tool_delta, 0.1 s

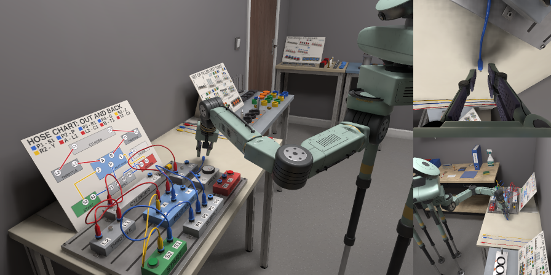R -26 532 1081, -14 89 44, -98 -18 3, 24. Base. Camera 579, -1 40 92, 100 3 0

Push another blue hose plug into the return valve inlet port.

R503499505500500499500
